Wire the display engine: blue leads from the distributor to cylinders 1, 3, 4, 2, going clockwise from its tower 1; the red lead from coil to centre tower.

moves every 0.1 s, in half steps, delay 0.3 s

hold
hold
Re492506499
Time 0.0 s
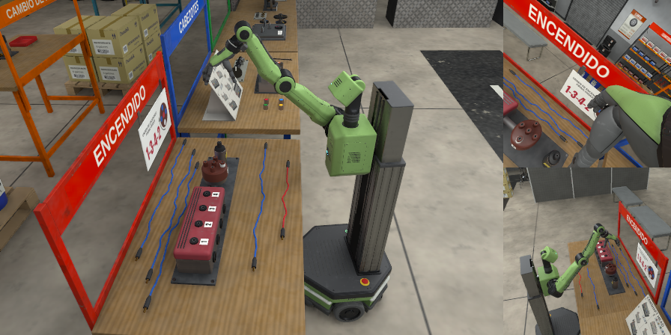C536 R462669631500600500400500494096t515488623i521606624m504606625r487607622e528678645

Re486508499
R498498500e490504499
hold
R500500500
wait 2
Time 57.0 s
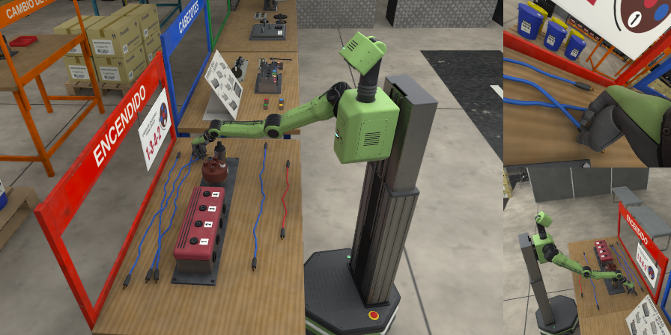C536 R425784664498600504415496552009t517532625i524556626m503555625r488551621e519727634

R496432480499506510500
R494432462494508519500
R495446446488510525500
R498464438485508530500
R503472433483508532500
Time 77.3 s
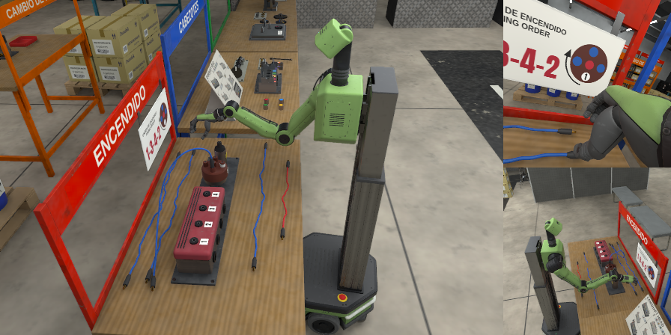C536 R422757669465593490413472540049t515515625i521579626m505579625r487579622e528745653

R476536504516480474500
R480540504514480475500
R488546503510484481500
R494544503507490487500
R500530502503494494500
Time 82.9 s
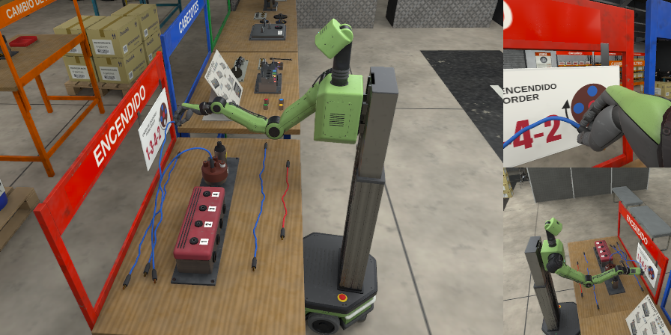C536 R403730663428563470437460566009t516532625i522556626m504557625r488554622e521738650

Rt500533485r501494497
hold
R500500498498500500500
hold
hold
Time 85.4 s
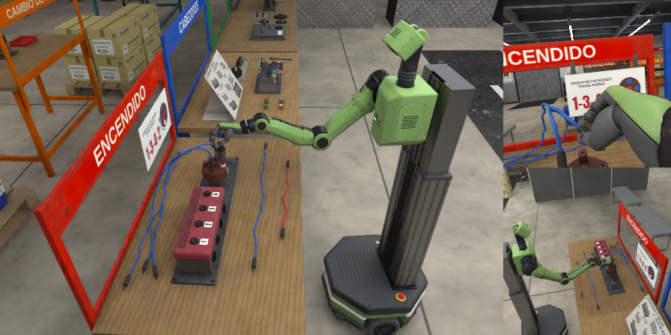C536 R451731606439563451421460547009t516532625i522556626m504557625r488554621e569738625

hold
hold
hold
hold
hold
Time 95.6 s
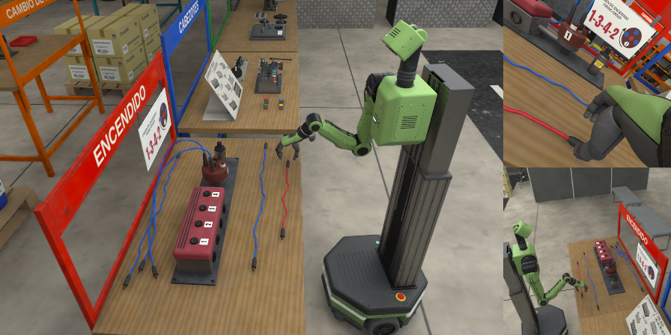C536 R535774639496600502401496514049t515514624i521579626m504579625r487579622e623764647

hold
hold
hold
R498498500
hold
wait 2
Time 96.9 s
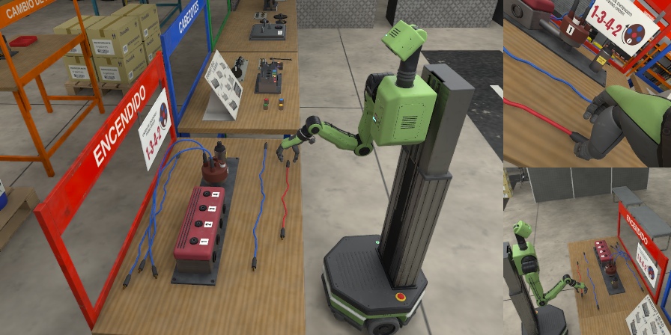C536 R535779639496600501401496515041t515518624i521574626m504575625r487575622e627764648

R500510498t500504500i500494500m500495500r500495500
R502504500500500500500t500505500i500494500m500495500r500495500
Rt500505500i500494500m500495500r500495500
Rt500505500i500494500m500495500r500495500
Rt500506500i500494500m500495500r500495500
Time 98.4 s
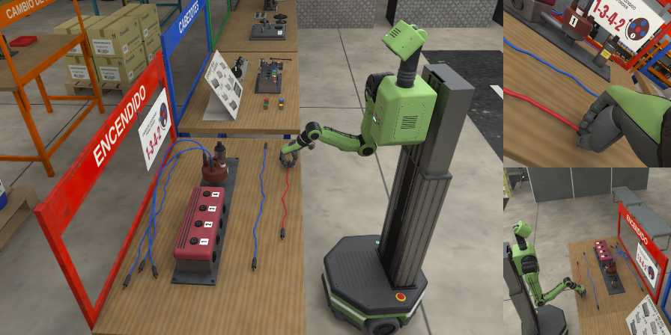C536 R535785639496600500401496515011t515528625i521554626m504555626r487553623e628764648

Rt504537484m501491496
Ri497478490r501495498
R500502502
R500492502
R498478500
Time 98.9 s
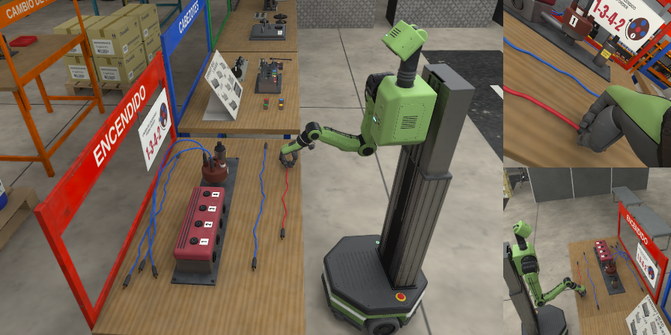C536 R535785639496600500401496515009t516530625i522554626m505555625r488553622e629764648

R498456500502500500500
R496442498500502502500
R477440490493506509500
R454446480485510516500
R439458474480512520500
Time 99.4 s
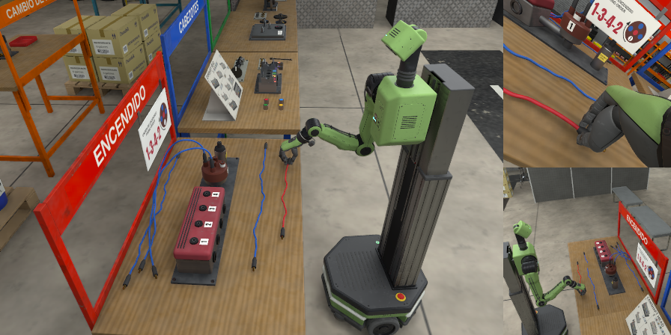C536 R535777639495600501401495516009t516530625i522554627m505555625r488552622e625764648

R435470470476514522500
R437478470474514523500
R439480470474514523500
R439480470472512523500
R439480470472512523500
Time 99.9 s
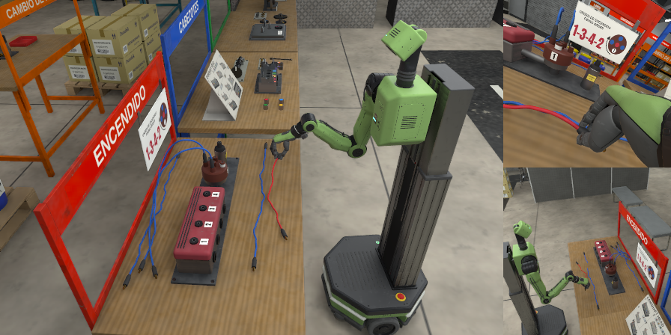C536 R517766631475595482407481531009t516530625i522554627m505555625r488552622e615764643

R441480472472512523500
R445478471472510521500
R445474473472510521500
R443472475472510521500
R441474476470510521500
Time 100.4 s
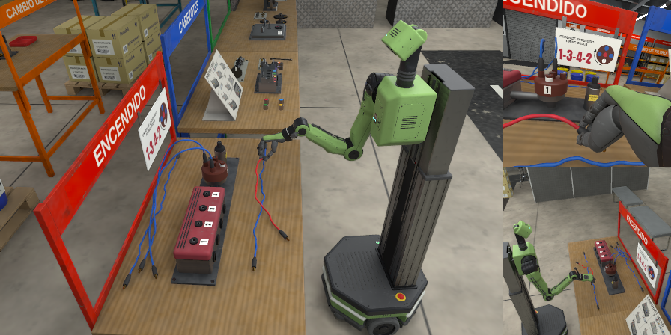C536 R500759622454581463415473546009t516530625i522554627m505555625r488552622e609763636

R440474478470508521500
R438470480470508521500
R436466484470508519500
R436466486470508519500
R439464488470506519500
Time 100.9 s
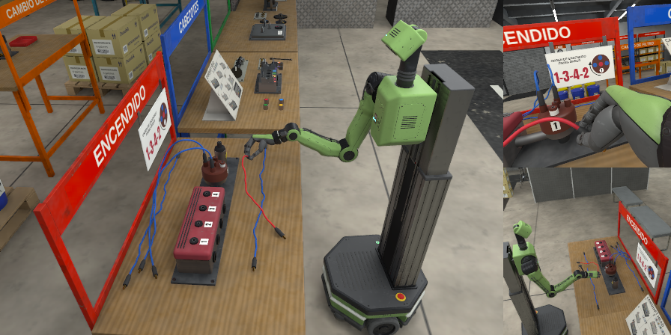C536 R485752616439560449424473559009t516530625i522554627m505555625r488552622e601760631

R441462488470506519500
R441460488468504519500
R442460486468502519500
R444462485468502519500
R442468482470500517500
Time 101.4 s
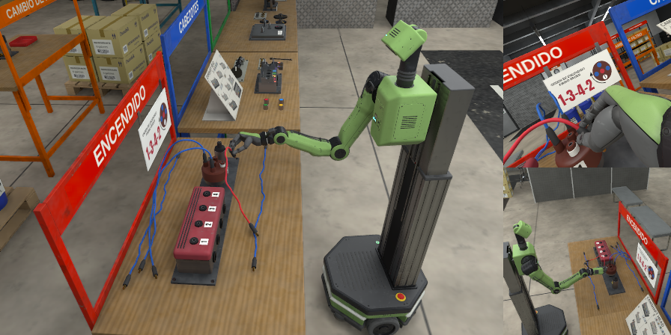C536 R467741612428532439432479570009t516530625i522554627m505555625r488552622e589755629

R442480478472498517500
R453502476479498512500
R468522479490498505500
R483520490496498502500
hold
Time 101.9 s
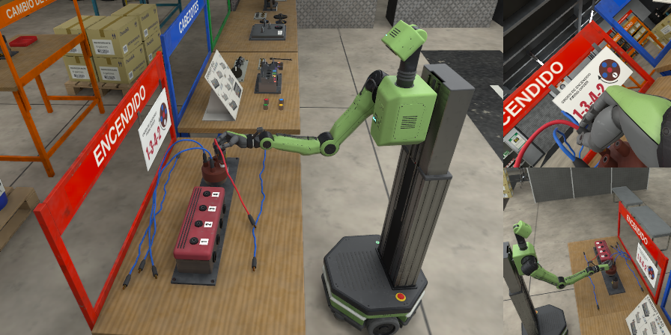C536 R451734605425503433434488574009t516530625i522554627m505555625r488552622e576746625

hold
hold
R502500500
hold
hold
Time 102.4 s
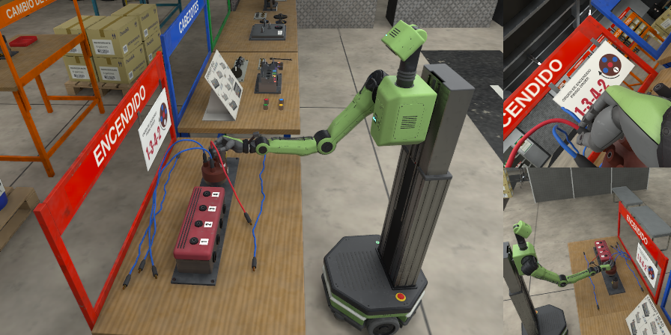C536 R450736604426502433434488574009t516530625i522554627m505555625r488552622e574744625

R502504502493500495500
R504508502489500491500
R504510502
R502508500498500498500
R500508500
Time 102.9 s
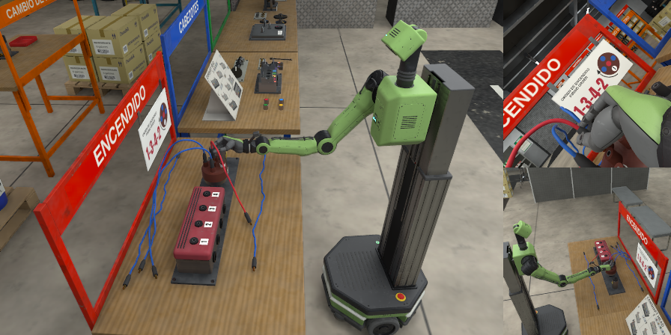C536 R451737605426502433433494574009t516530625i522554627m505555625r488552622e575745625

R500510500
R502508500
R504506500
R506506501
R504506502500500498500
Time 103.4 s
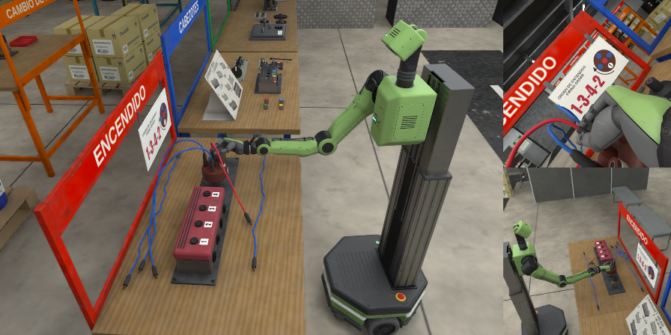C536 R451739605426501433433494574009t516530625i522554627m505555625r488552622e575745625

R498508502
R492508501
R490508497
R491508495
R498510498
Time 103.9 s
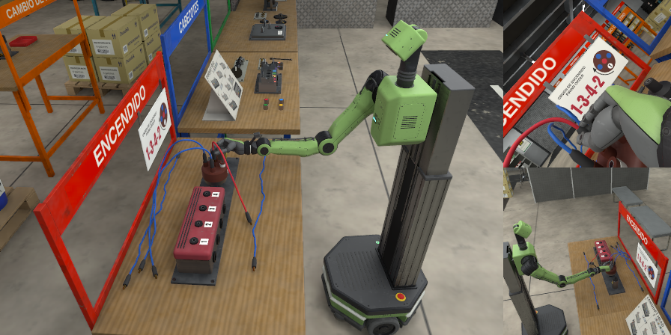C536 R451739605426501433433494574009t517530625i522554627m505555626r488552622e575745625

R504512500
R506512499
hold
hold
hold
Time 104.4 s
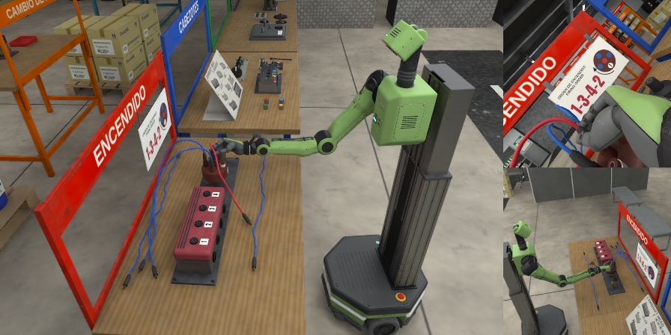C536 R451739605426501433433494574009t517531625i522555627m505555625r488551622e575745625

hold
R500504500
R500496500
R500492500
R500486498
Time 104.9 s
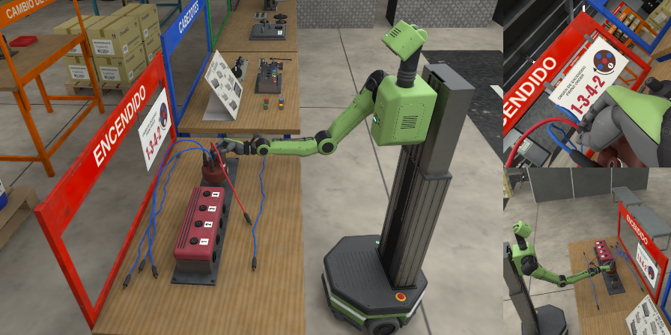C536 R451739605426502433433494574009t517531625i522555627m505555626r488552622e575745625

hold
hold
hold
hold
R502504502498500502500
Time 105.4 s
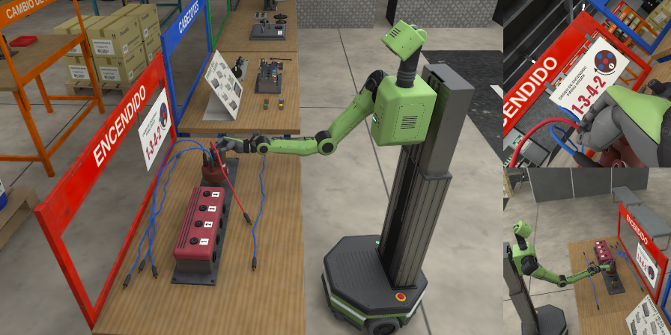C536 R451737604426502433433494574009t517531625i522555627m505555625r488551622e575745625

R502508504498500504500
R502512504
R502510500
R504506498t502537484i497476489m500490495
R506504495
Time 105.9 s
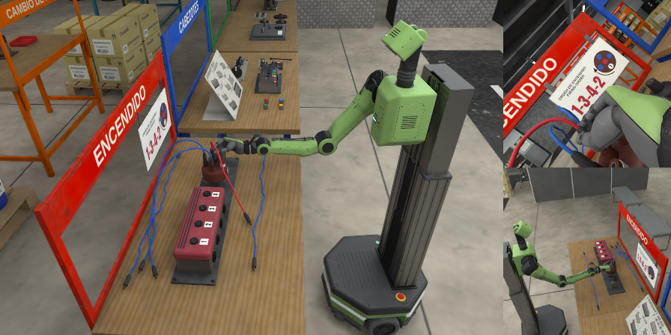C536 R451739605426500433433493574009t517531625i522555627m505555625r488551622e576745625

R506504499500500500500
R504506504
R501506506
R499506506
R494506503
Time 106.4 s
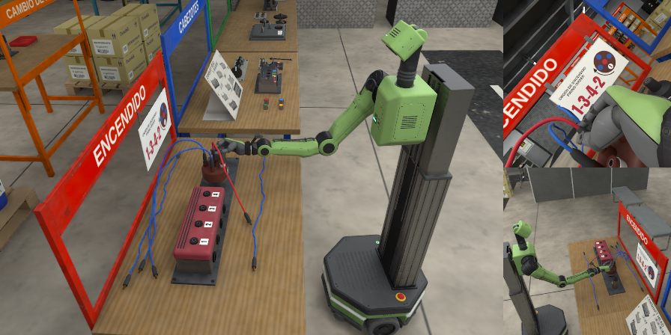C536 R452739605426499433433493574009t517531625i521555627m504555626r488551621e577746625

R492506497
R491506495
R491506495
R494506497
R494506501
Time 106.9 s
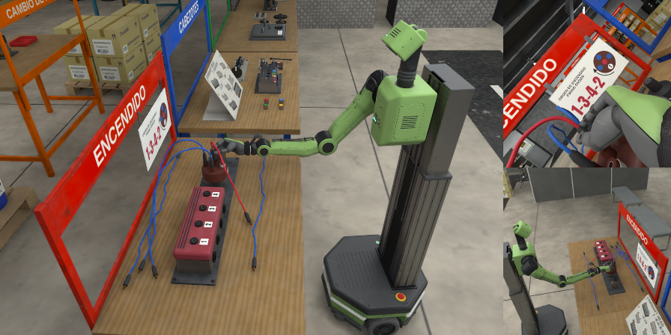C536 R451739605426499433433493574009t518531625i521555627m504554625r488550621e575745625

R497506506
R501506508
R504506504
R508506497
R506510495
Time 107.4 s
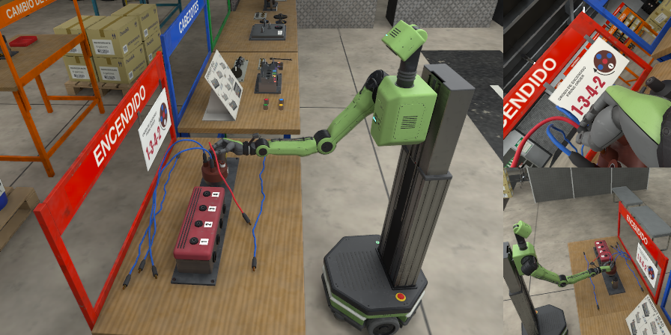C536 R450739605426500433433493574009t518531625i521555627m504554625r488550621e574744625

R504514498
hold
hold
hold
hold
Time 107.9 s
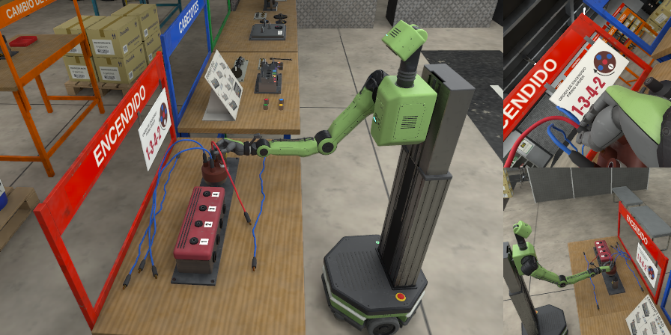C536 R451739605426499433433492574009t518531625i521555627m504555626r488551621e575745625

R500506500
R500498500
R500492498
R500488498
R502488500
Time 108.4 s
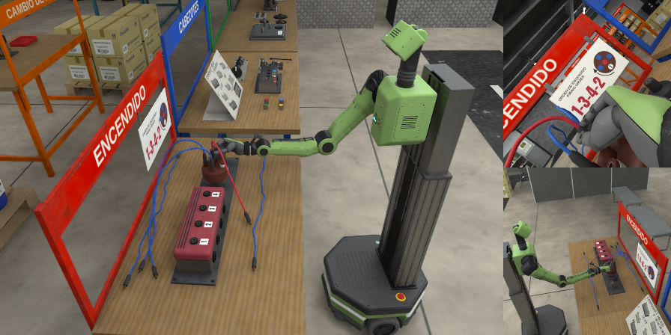C536 R451739605426500433433493574009t517531625i521555627m504555626r488551621e575745625

hold
hold
hold
hold
R498498498509500507500
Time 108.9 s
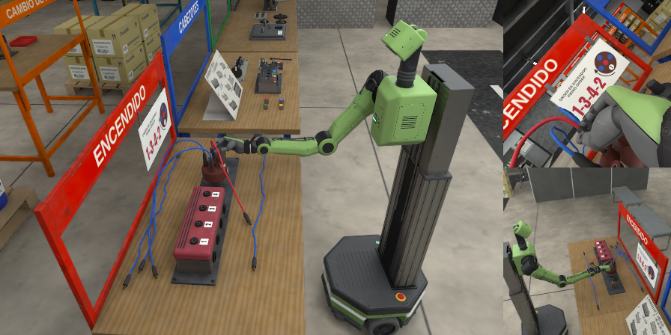C536 R451737605426500433433493574009t517531625i521555627m504555626r488551621e576745625

R496500496515502513500
R498504498511502509500
R500508498504500504500
R502510500
R500510498
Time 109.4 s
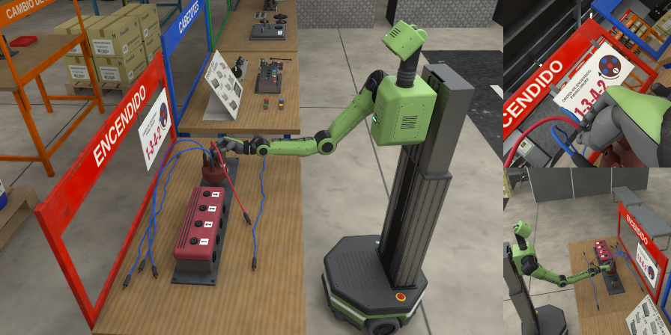C536 R451738605425500434434484574009t517531625i521555627m504555626r488551621e575744625

R498506496
R495502492
R499502492
R506502495
R508502497
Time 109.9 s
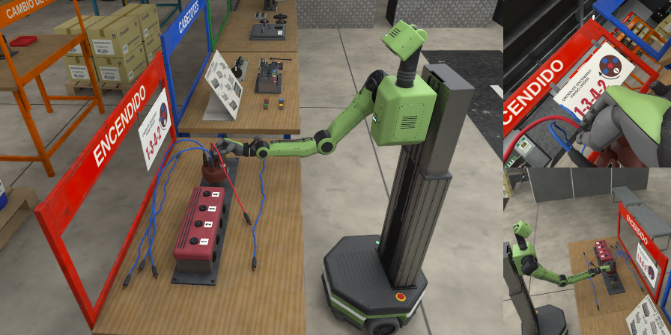C536 R450739604425500434434483574009t517531625i521555627m504555626r488551621e574744624

R508502501
R502504504
R495504507
R491502507
R491500509
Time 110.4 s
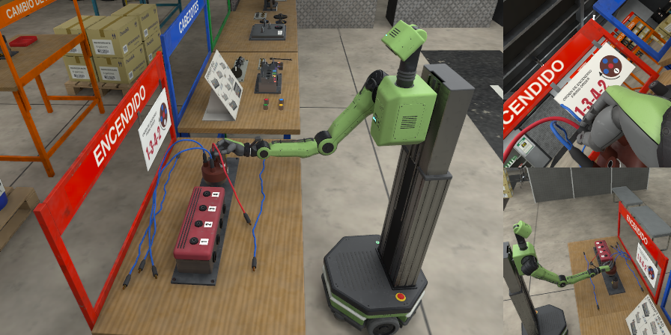C536 R451739604425500434435483574009t516531625i521555627m504555626r488552622e575745624

R497500508500500500500
R503500508
R509500505
R508500501
R504500496
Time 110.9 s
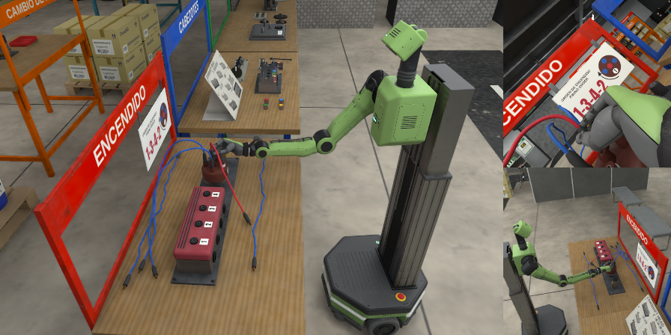C536 R450740606425500434435483574009t518531625i521555627m504554625r488549621e574744625

R497502492t500530488i498478491m500492496
R495504492t500528490i498480492m500493497
R498508496t501530489i498478491m501492496
Rt501533487i496477490m501491496
Rt501538484i493476489m501490495
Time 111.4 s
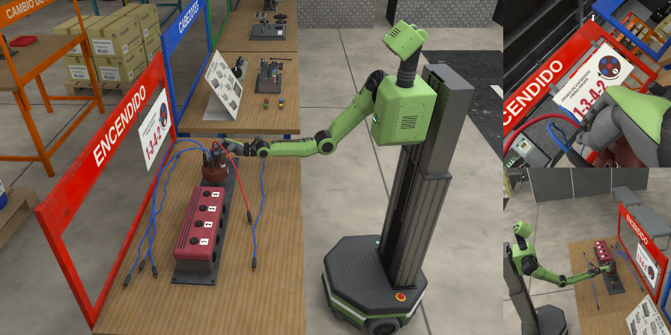C536 R451740605425500434435483574009t518530625i525554627m504554625r488549620e575744625

Rt502538483i496474488
hold
hold
hold
hold
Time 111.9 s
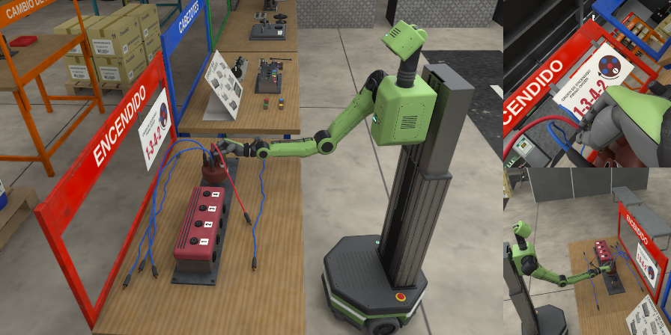C536 R451740605425500434435483574008t518532625i523555627m504554626r488549621e575744625

R500514498502500498500t502542480i495471486m500488494r500497499
R500522498t503545477i495469485m501487493
R498536498502500496500t503545476
R498542498501500494500i495468484m501486493r501496498
R500550498501500492500
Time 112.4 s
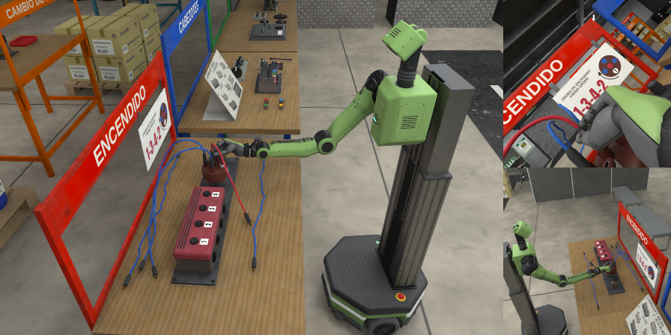C536 R451742605425501434435482574007t518532625i523555627m505554626r488549621e575744625

R502554498501500490500
R500552496
R499554494501500488500
R495554494
R493554495
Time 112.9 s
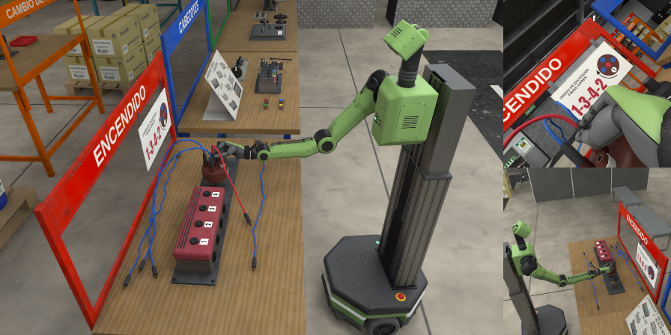C536 R451744605425501434435482574007t520533625i523556627m501554626r488549621e574743625

R494554497
R494554501
R496554500
R498550498
R498532496499500492500
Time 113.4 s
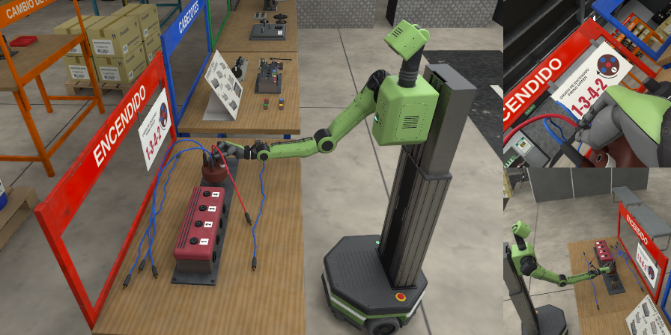C536 R451744605425501434435482574007t520533625i523556627m501554626r488549620e574743625

R496514496500500496500
R496502496498500498500
R496494496498500500500
R496492498
hold
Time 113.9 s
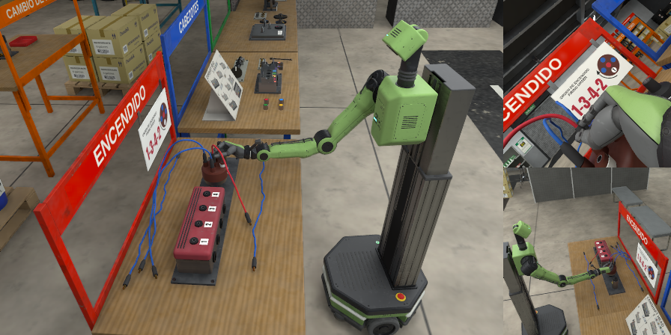C536 R451743605425501434435482574007t519533625i522555627m501553626r488549620e575744625

hold
hold
R498498498t502545477i496470485r500498499
R498500498t500534485i497478490m503493495r500504500
R504496504t498510496i499498497m502505499r499511501
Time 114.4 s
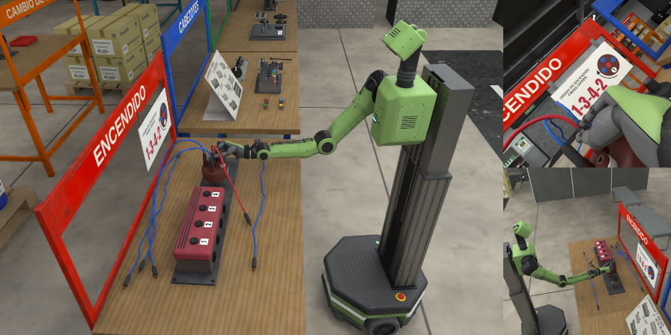C536 R451743605425502434435482574007t519533625i522555627m501553626r488549620e575745625

R511488513t496492500i500513499m502515500r498520502
R525480526500502502500t497488499i500515498m501516500r500515501
R536476537502504500500t498487500i499516499m501513501r500511500
R545472546510504495500t499494500i499507500m501505500r501506500
R548466554517506490500t500499500i499501500
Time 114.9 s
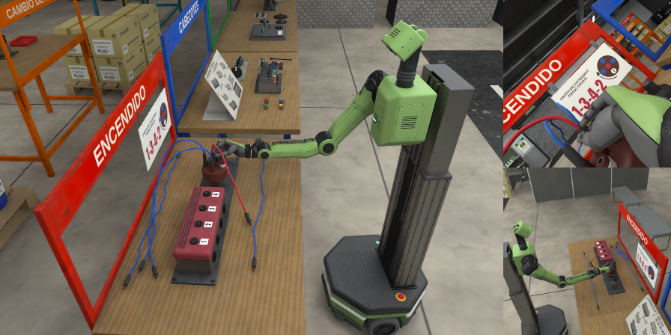C536 R454741607424501435436482574022t515528625i522565626m503566625r487565622e578747626

R548466556525506487500
R547468552531506485500t500501500
R549470547531506485500i500499500
R549470543531504485500
R551470543531504485500
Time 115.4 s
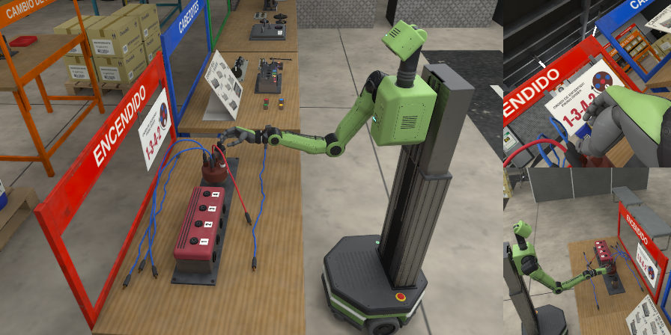C536 R468733623422523441437474573034t515522624i521571625m504571625r488571622e589755635

R549466545530506483500
R543466548529506485500
R535466547525506487500
R521480530515504492500
hold
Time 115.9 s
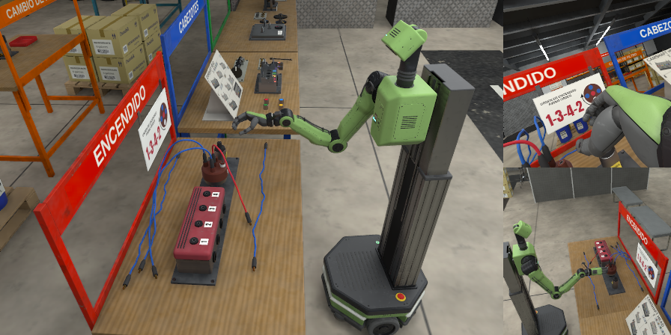C536 R479726634424546454437464568033t515523624i521570625m504571625r488571622e592755647

R500500500
hold
B501500500
B506500499
B516500498
